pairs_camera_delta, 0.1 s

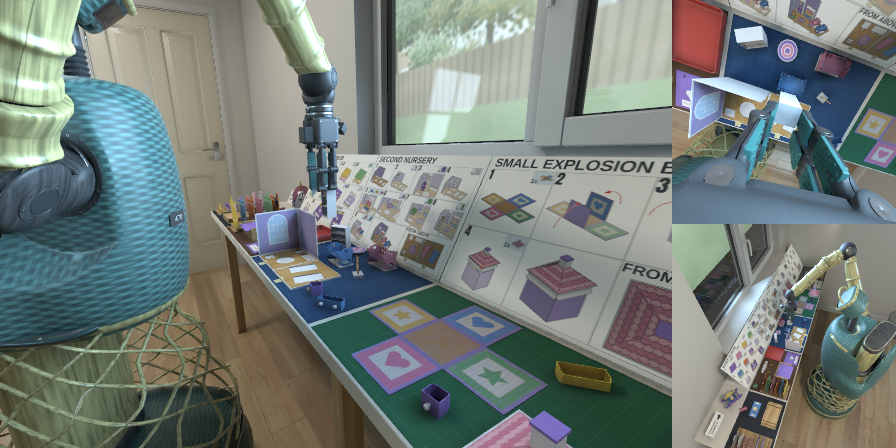R -32 -101 765, 4 96 27, 50 22 -84, 27. Camera 304, -5 -97 -24

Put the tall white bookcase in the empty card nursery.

position x=-41 y=-23 z=+19 rotation rx=+0.8 ry=+0.2 rz=+0.8 grip=-5
